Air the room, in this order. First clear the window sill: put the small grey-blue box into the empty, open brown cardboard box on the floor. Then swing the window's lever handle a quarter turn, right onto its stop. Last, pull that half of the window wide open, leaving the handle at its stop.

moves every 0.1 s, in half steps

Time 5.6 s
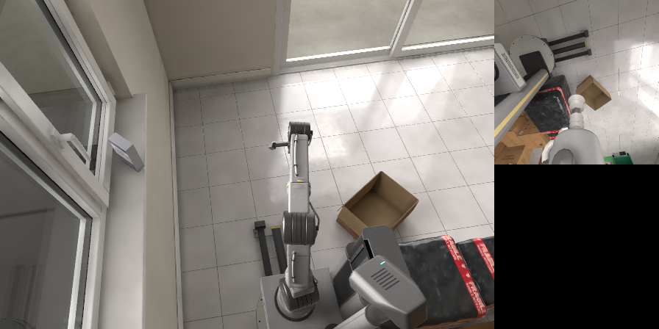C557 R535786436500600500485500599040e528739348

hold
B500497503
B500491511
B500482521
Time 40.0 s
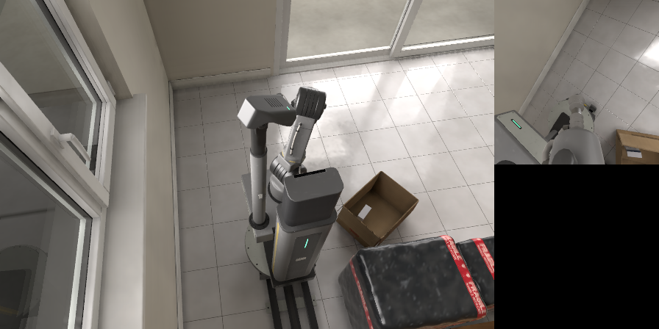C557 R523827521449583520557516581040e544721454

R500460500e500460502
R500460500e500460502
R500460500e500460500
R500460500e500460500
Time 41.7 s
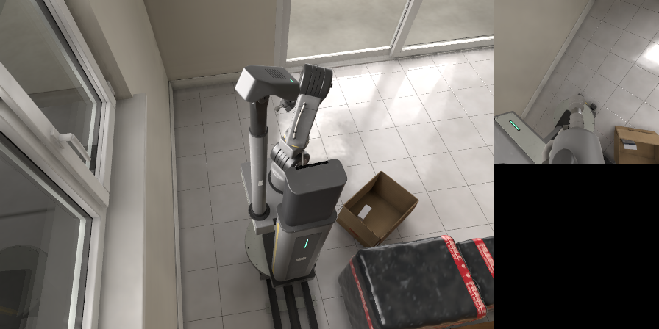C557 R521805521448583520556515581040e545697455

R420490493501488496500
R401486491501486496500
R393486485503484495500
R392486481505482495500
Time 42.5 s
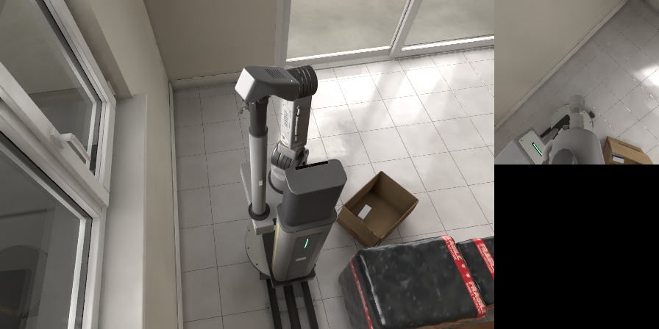C557 R477799513450586514535505593040e531695452

R400484462509482502500
R404482460511482503500
R405478455512482505500
R404478451512482507500
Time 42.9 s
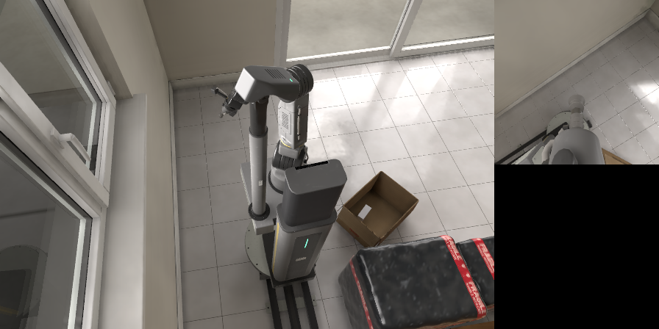C557 R455795504446583514522498598040e527695452

R407476448511482510500
R411474446511484510500
R414472441511484512500
R415470438510482514500
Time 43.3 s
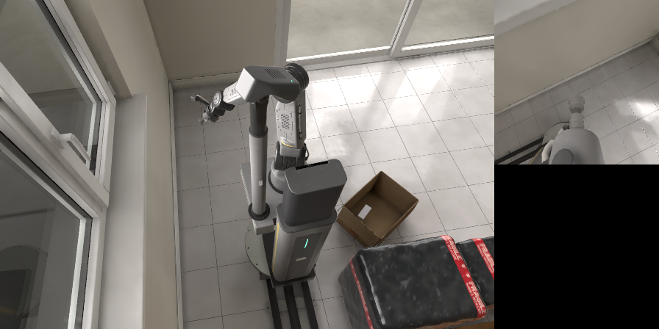C557 R435790492439578513510491599040e524695452

R418468435508482515500
R422468433508484515500
R423464430508484517500
R427462427506484517500
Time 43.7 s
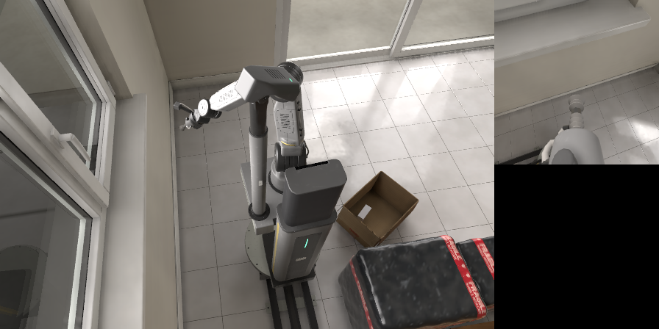C557 R418782477429570509498485599040e521696455

R431460426504486517500
R436458423503486520500
R440456422503486520500
R442452422503488520500
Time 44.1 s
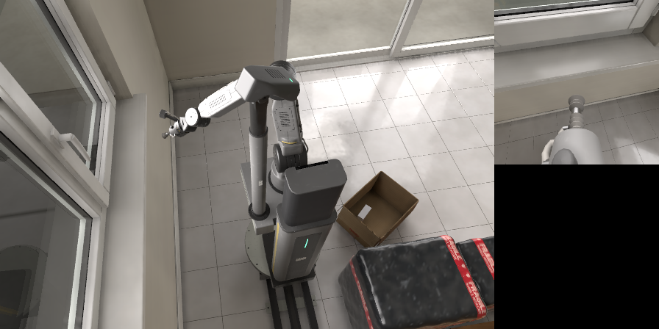C557 R403773460419559503490481598040e517698458

R445450417501488520500
R449448418499488521500
R453446419497488523500
R457446418495488524500
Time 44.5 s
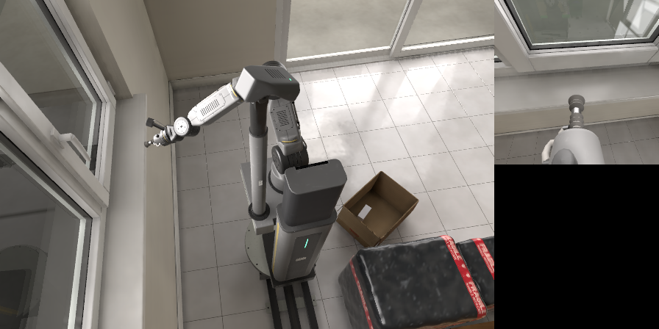C557 R392761441411545495484479597040e512700461

R462442419495490524500
R463438416494490524500
R468436417491490523500e463518519
R470434421491492523500e461520516
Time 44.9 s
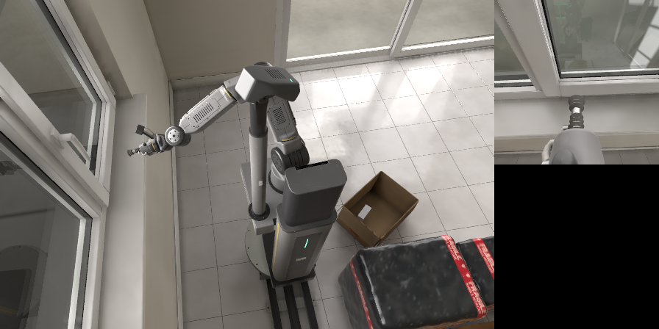C557 R383748423405528486480481596040e504703464

R473432422490494525500
R475428422486496526500
R478424427483496525500
R481424429481498525500
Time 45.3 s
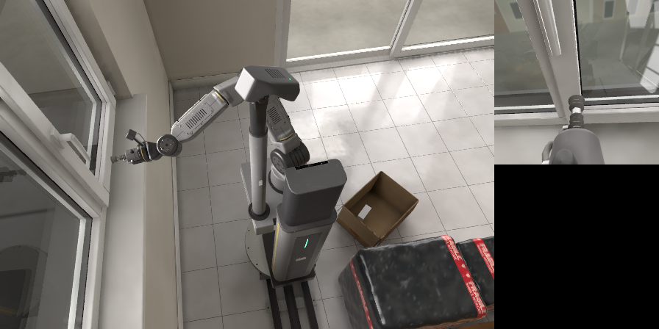C557 R378734408402511482480486597040e495707464

R483430440481500523500e453524495
R486442452482502521500
R489456470485502516500
R493470479488502511500
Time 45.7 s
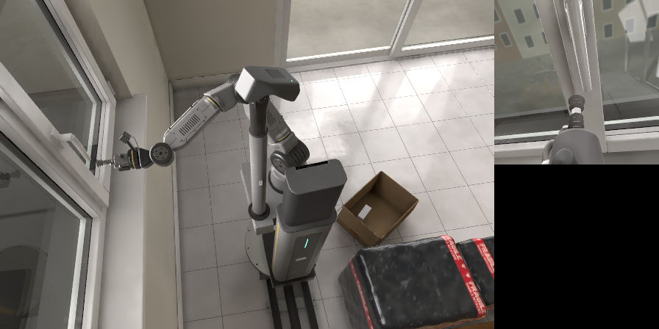C557 R374718395402492482482497598040e487711462

R498484490
hold
R500500500
hold
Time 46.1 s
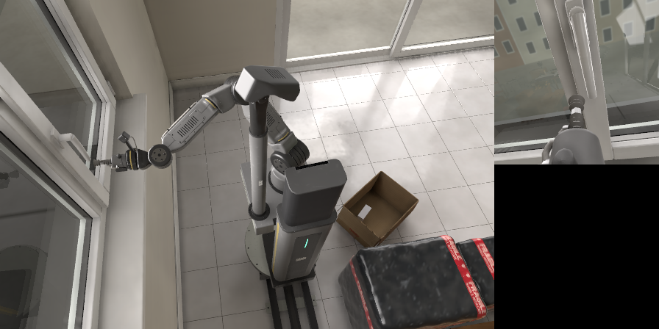C557 R374716394402489483483499599040e485712462

R498502499
R486500495
R473496492
R465494490
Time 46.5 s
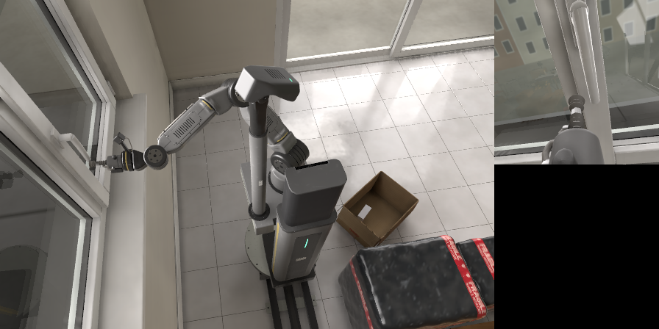C557 R370716393402489483483499599040e483713460

R458494490
R454496490
R457496494e466524488
R470496503
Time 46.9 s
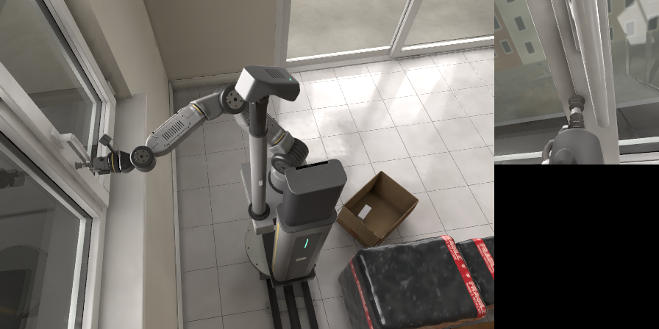C557 R360715391402489483483499599040e476717457

R481498513
R489498515
R494500518
R497500521
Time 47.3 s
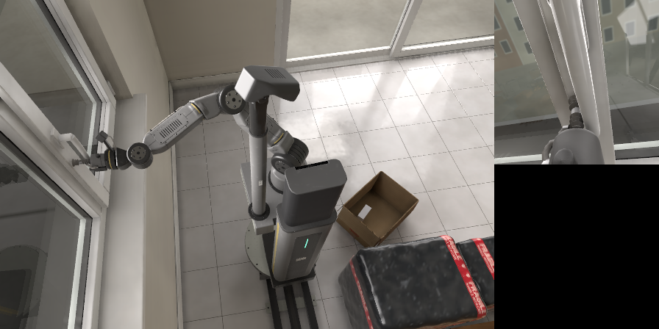C557 R358715394402489483483499598040e475719457

R497498530
R492496545
R488492562
R486484579
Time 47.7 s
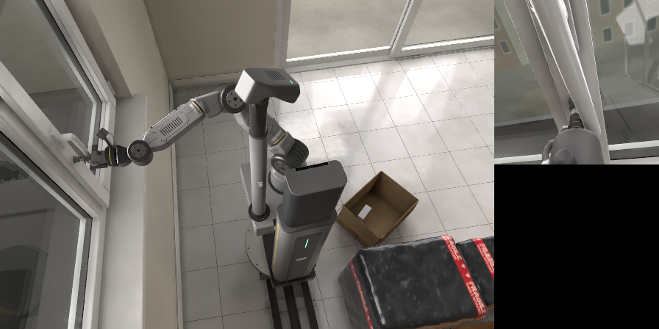C557 R358715398402489483483499599040e476718459

R487474581
R490464577e517498529
R491456574
R494450567
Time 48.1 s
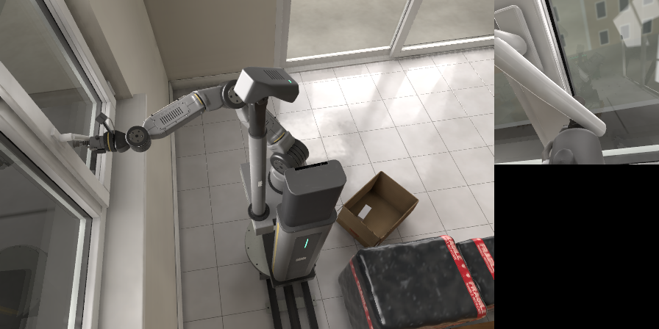C557 R355710410402487484484500599040e478718464

R496446559
R498442550
R500440543
R504440534
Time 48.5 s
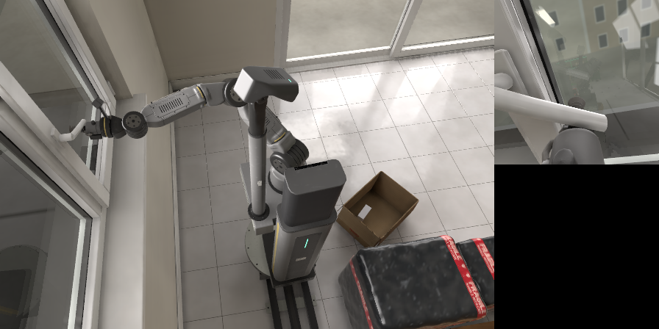C557 R354702417402486484484500599040e480717465

R504442526
R506446517
R509452512
R510460508
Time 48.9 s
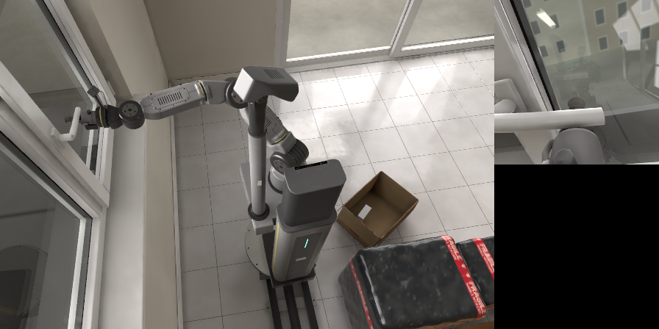C557 R353694420402486483483500599040e482714461

R509470504
R511478502
hold
R513492501
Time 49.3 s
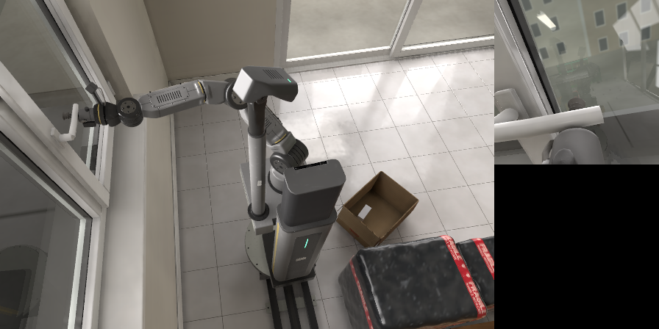C557 R353692420403485483483502598040e482713460

hold
R513496501
R515512501
R515534501
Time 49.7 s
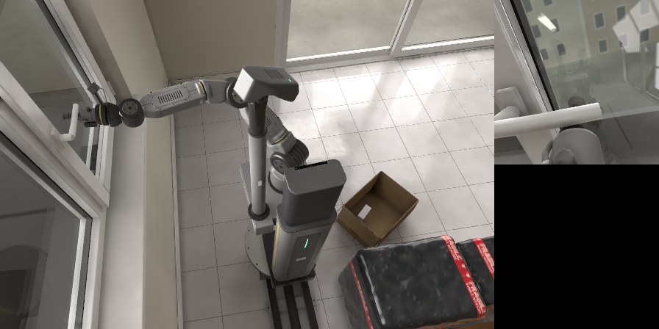C557 R354692421403484484484500599040e482714461

R508566498e504504517
R499588494502498489500e493520532
R501586496500500492500e491524531
R504580493502500493500e490522525
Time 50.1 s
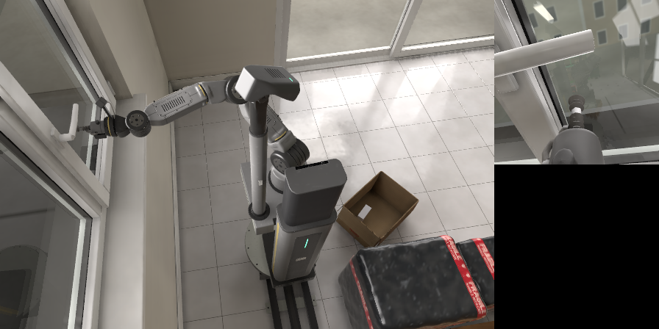C557 R355710420402490483483500599040e481717468

R501580494502500491500e488522519
R499580494500502492500e486524518
R499580494501502494500
R499580494501502494500
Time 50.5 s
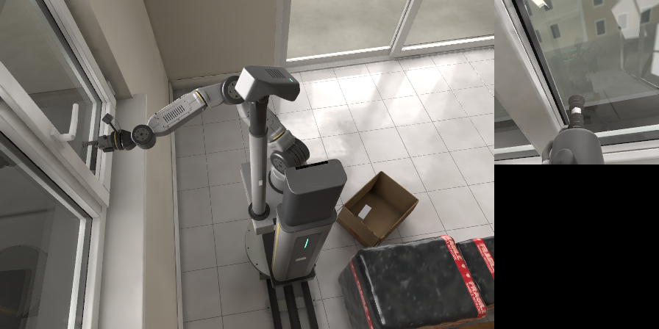C557 R355728418401495484484500599040e478723472

R499578494500502492500
R499576494501500494460e480530511
R488574493501500496500e472542511
R475566492e466544502
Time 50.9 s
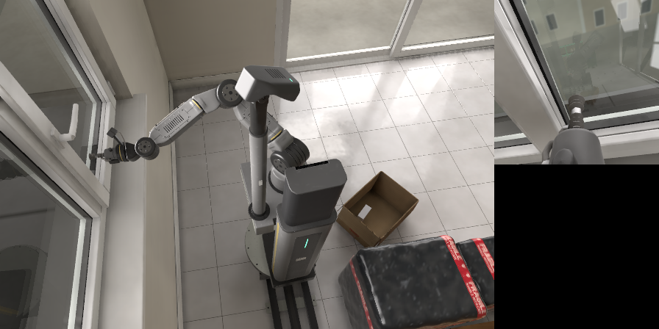C557 R353745417401500485485500599040e473730474

R469540491e467534492
R468514493e475522483
R472502496e482514484
R479500497
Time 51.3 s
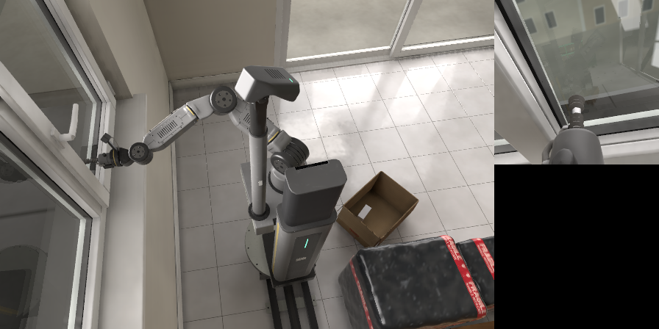C557 R346748416401500485485500599000e467736472

R489500498
hold
hold
R506500499
R515500501500498500500
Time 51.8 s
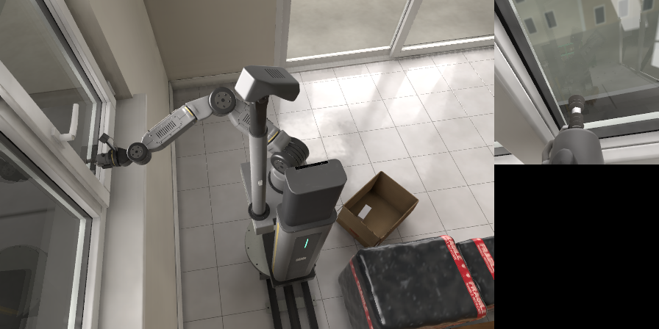C557 R346748416401500485485500599000e467736471

R527500502500492500500
R540500505500490500500
R555500507500486500500
R569500512500482500500
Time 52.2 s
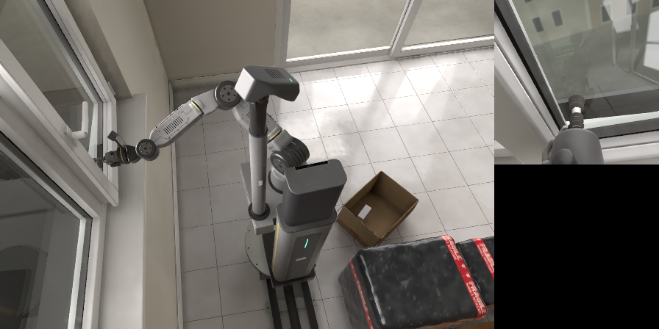C557 R355748417403500477477500597000e473734479

R582500517500478500500
R590500523500476500500
R593500529500474500500
R593500535500474500500
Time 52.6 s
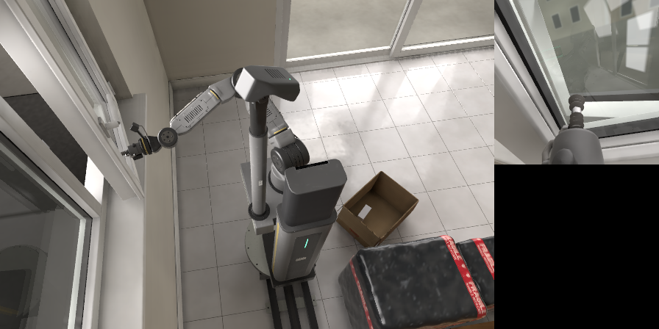C557 R375748422409500459459500591000e488735495

R590500540500474500500
R589500544500472500500
R586500549500472500500
R583500554500474500500
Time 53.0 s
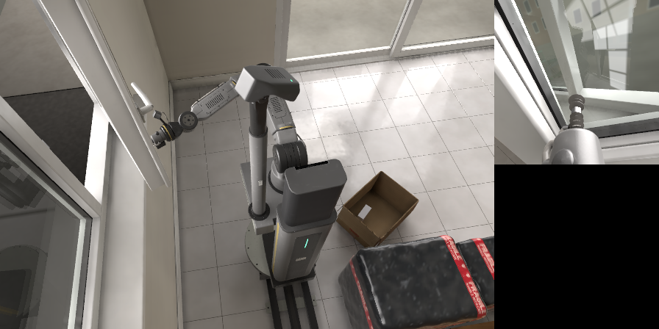C557 R396748431419500441441499581000e507747510

R580500559498474500500
R577500564498474500500
R572500569500474500500
R569500574500474500500
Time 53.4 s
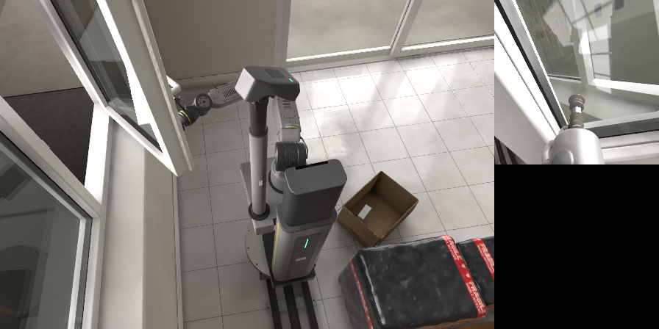C557 R414748445433500426426499567000e525764518

R564500577498472500500
R561500582498472500500
R555500583500474500500
R552500588500474500500
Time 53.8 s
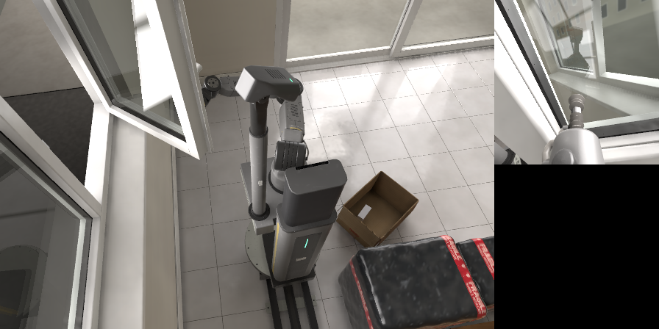C557 R429748462449500414414499551000e536776519

R547500592498474499500
R541498593498474500500
R535498594500472500500
R532498597500472500500
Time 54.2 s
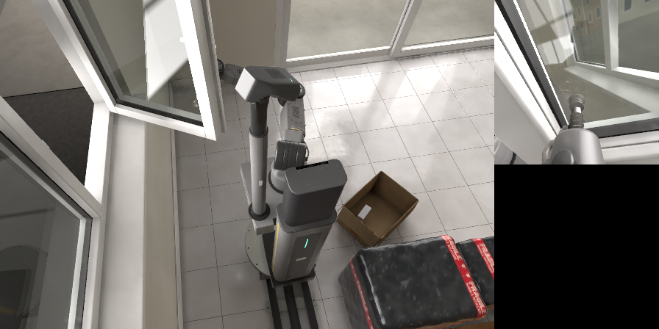C557 R440748482468500405405500532000e537779519

R527500594498474500500
R519500588500476500500
R512500573500480500500
R506500558500484500500
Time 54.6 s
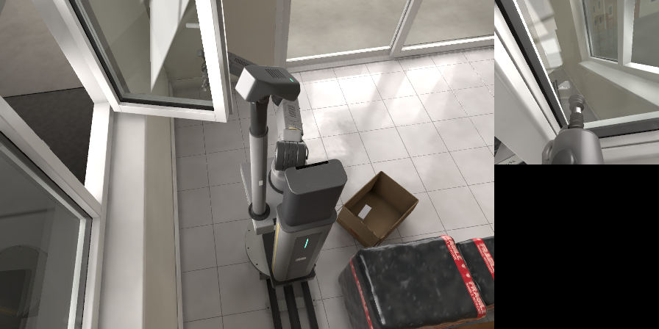C557 R446748502486500401401500514000e529777519

R502500543500488500500
R499500529500492500500
R496500515500494500500
R495500505
